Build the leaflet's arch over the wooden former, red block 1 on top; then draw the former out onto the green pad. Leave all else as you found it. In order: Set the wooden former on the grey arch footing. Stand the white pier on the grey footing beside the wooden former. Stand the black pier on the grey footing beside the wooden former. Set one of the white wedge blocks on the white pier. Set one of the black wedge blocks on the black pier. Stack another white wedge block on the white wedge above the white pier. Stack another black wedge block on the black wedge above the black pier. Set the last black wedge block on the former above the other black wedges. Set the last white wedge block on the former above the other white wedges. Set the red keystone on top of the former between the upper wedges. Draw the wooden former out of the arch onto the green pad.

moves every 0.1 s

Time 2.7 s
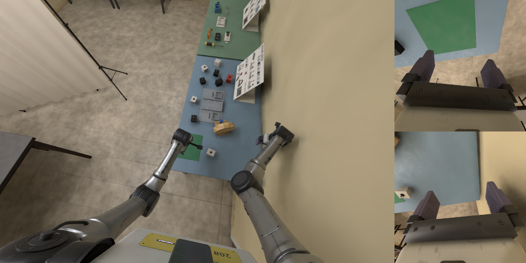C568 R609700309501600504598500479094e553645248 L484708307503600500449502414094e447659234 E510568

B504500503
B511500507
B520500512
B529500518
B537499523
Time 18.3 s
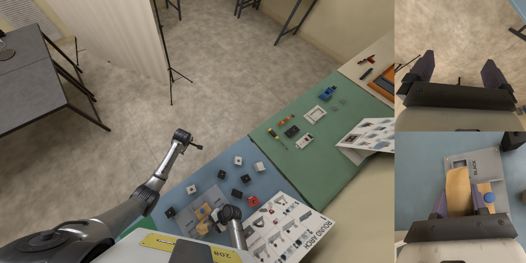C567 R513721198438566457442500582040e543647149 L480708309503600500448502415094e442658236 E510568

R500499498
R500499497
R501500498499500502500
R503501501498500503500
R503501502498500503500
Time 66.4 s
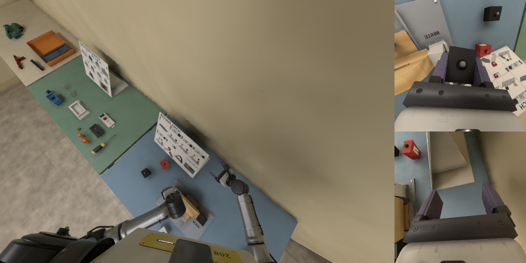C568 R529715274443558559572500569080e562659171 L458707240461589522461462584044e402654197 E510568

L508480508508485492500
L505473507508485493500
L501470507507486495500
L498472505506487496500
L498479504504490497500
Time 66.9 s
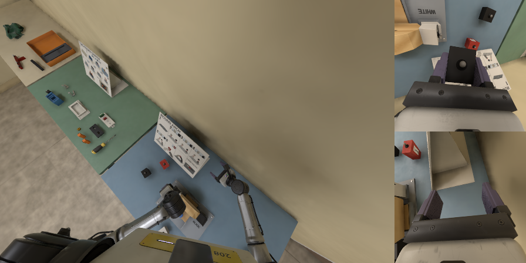C568 R529715274443558559572500569080e562659171 L460695244465591524439459567044e405653191 E510568

L498487502503494498500e505498491
L499494501502497499500
hold
hold
hold
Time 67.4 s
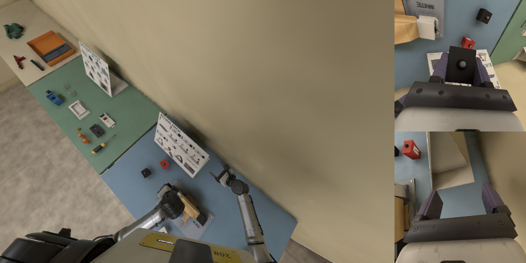C568 R529715274443558559572500569080e562659171 L460691244466591525432458560044e406653189 E510568

B498498503
B494491510
B489481522
B482471533
B476463543
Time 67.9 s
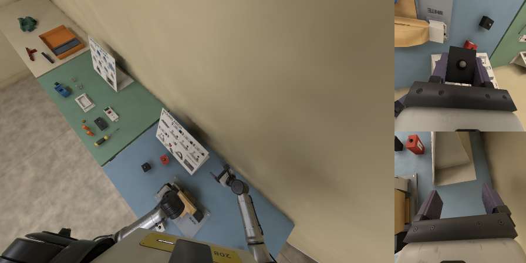C568 R527714276443557559572500569080e560658173 L458690246466591525432458560044e405652190 E510568

B470456552
B464451558
B459449563
B456449565
B454451565
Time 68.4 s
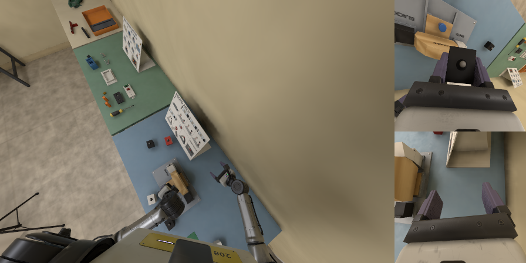C569 R531713270442558557570500571080e565657169 L463689238465591524430458558044e409651186 E510568

B453456562
B455462557
B460468550
B466475542
B473482532
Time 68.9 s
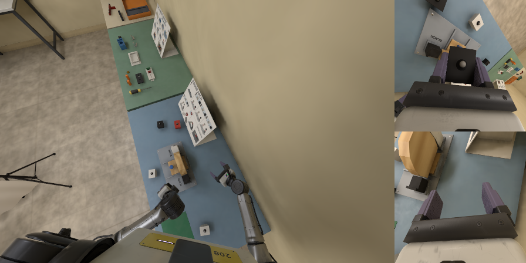C568 R533716271442558558571500570080e566660170 L464692240466591524431458559044e411654187 E510568

B482489521
B492495510
hold
hold
hold
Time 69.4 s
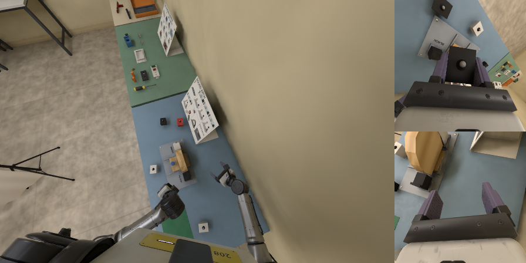C568 R529713274443557559572500569080e562657170 L460689244466591525432458560044e407651188 E510568

hold
hold
hold
L503504502500497498500
L506508504501494496500
L509511505501490494500
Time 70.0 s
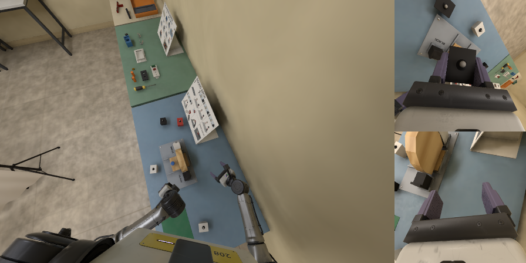C568 R529713274443558559572500569080e563657170 L461690244467591524430459558044e409652188 E510568

L510512506502488493500
L512513507502488492500
L512513507503488493500
L511513507503488493500
L511513507503488493500
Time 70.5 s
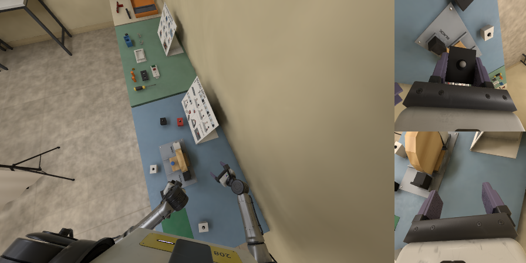C568 R530713274443558559572500569080e562657170 L467698248474594521413468538044e416653185 E510568

L511513507503488492500
L511513507504488493500
L510513507505488493500
L511513508505489493500
L510513508505489494500
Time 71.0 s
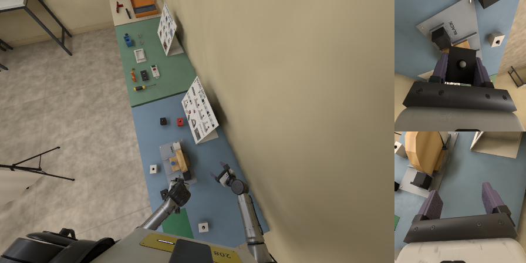C568 R529713274443558559572500569080e562657170 L473705252482596523404478516044e423654183 E510568

L510513508505489494500
L510513507505489494500
L510513508506489495500
L509513508506489495500
L509514508506489495500
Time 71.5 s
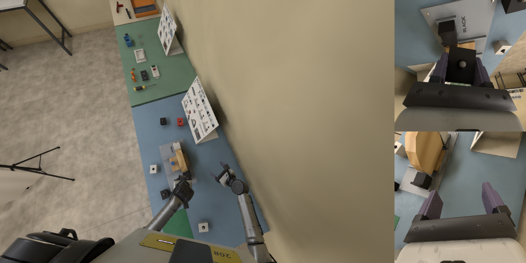C568 R530713274443558559572500569080e562657170 L478712256486595529401487494044e431654182 E510568

L507514508506489495500
L507514509507489496500
L506514509507489496500
L506515508507490497500e510502504
L504515508506491497500
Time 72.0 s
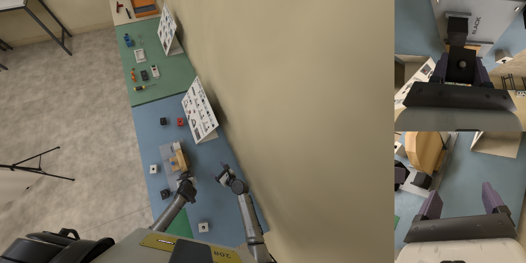C568 R530713274443558559572500569080e562657170 L481720260486592537404496473044e437654183 E510568

L502515508506492498500
L500513507504495499500
L499510505
L499505503
hold
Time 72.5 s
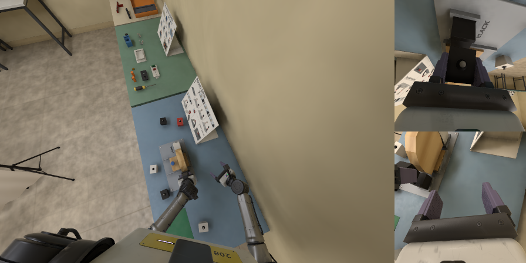C568 R529713274443558559572500569080e562657170 L482726264485590542406500466044e440655185 E510568

L500500499
hold
L499500500
L499503503499500500500
L499507506
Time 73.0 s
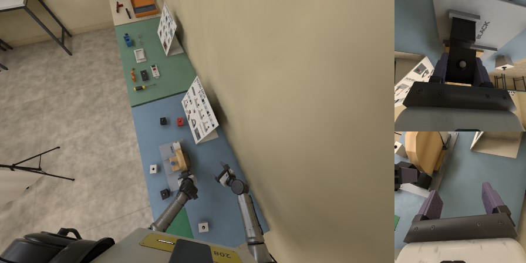C568 R529713273443558559572500569080e562657170 L481727264485590541406499466044e440655186 E510568

L499508507
L499508505
L500508503
L500508501
L500507500
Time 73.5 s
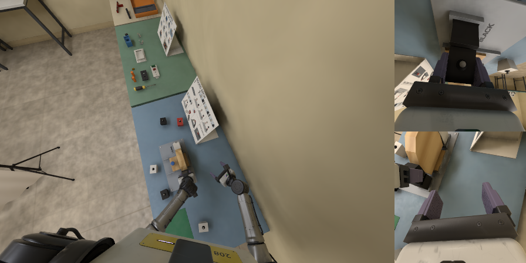C568 R530713274443558559572500569080e562657170 L481731266485590541406499466044e441657189 E510568

L500506499
L500503500
L500502500500500499517
hold
hold
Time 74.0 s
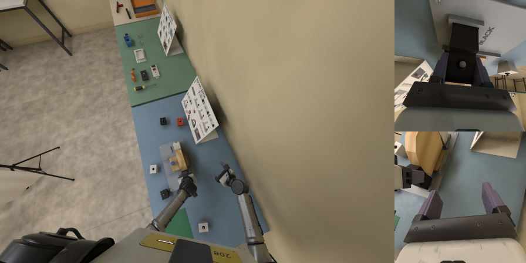C568 R529713274443558559572500569080e562657170 L481733266486590541406500466048e441657190 E510568

hold
hold
hold
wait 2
L501492498499500500518
L502483494
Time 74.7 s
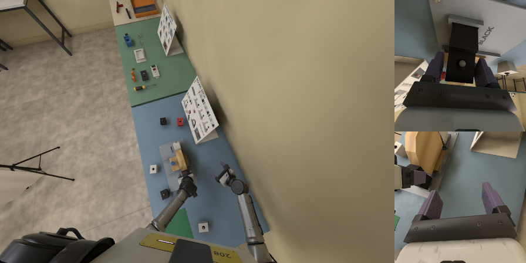C568 R529713274443558559572500569080e562657170 L481732266485590541406500466061e440657189 E510568

L504473488499498500500
L505468483497496499500e502492479
L506472479493492497500e507492480
L505481476490488496500e512491482
L505489473488486495500e516491482
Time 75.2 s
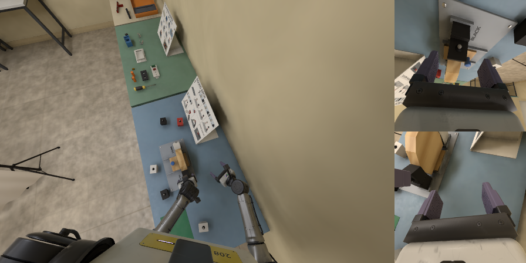C568 R529713274443558559572500569080e563657170 L483718256485594530410500456079e443653179 E510568

L506493471488486493500e514490482
L505496471489486493500e506493486
L505498471490486493500e497495490
L506499471490486492500e492496491
L506500471490487491500e491496491
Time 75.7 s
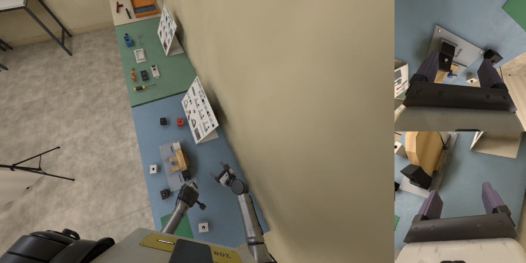C568 R529713274443558559572500569080e562657170 L486716241493599508424500435079e445649172 E510568

L506501471490487491500e496493487
L506502471490486490500e500490484
L507502471491486489500e496491484
L506503472492486489500e489493487
L505503472493487490500e490491485
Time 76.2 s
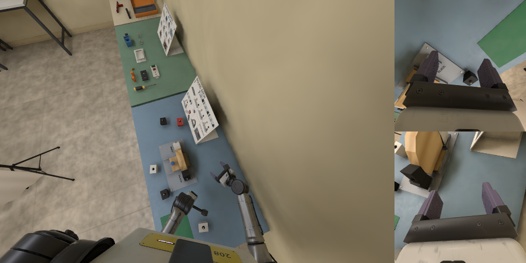C568 R529713274443558559572500569080e562657170 L490717226512599492443500418079e442645165 E510568

L507503472493487489500
L507504472493486488500
L507504473494486488500
L507504473495487488500
L508504473496487487500
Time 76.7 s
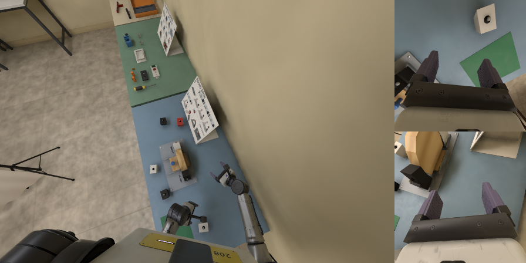C568 R529713274443558559572500569080e563657170 L493719212535593486465500406079e440638155 E510568

L507505474496486487500
L507505474497486487500
L508505475498486487500
L508506475498487487500
L509507476498487487500
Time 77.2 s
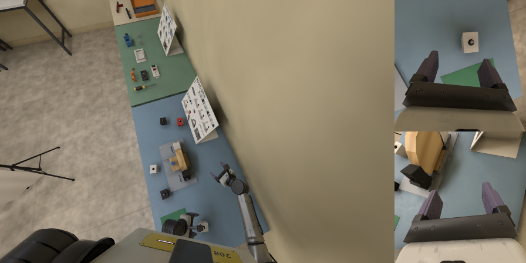C568 R530713274443558559572500569080e562657170 L497721198558581494489500401079e436631149 E510568

L510508477499487487500
L510511481500487487500
L509513485501489489500
L507513492501493494500
L505510497
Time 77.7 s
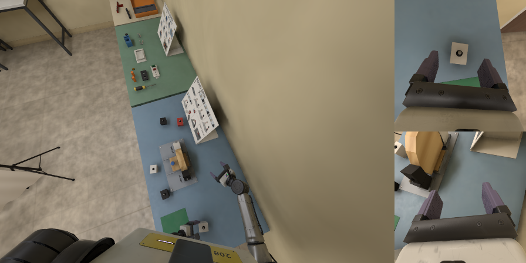C568 R529713274443558559572500569080e562657170 L502727189572569506509500400079e429633151 E510568

L503506499
L501502500500500499500
L500500500
hold
L502502500500500500485
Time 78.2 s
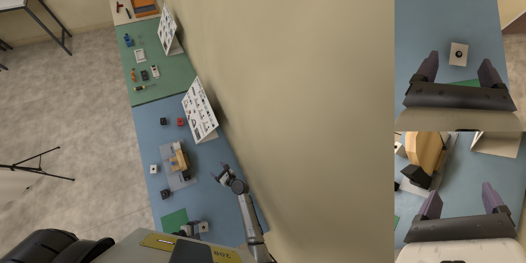C568 R529713274443558559572500569080e562657170 L503729189573568507510500401079e428635152 E510568

L507514501
L513527502
L516533503e510524529
L514531502499500501500e511522529
L510524501
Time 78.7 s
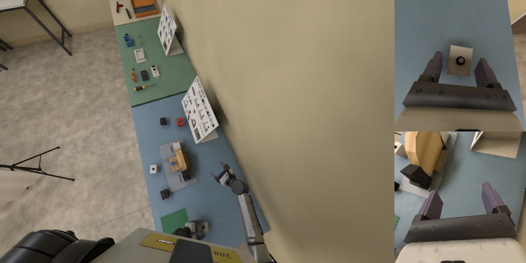C568 R530713274443558559572500569080e562657170 L508740190573568508510500401066e433644163 E510568

L507515501500500500460
L503506500500500500460
L501501499500500500460
L500500499500500500460
L500500500500500500490
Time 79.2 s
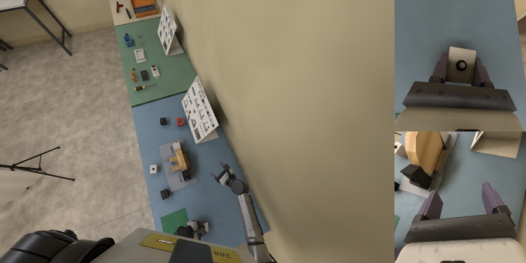C568 R529713274443558559572500569080e562657171 L511745190573568508510500401045e435646167 E510568

L500500501500500500490
L500500500500500500490
hold
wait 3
L500492500
L500484501500501500500
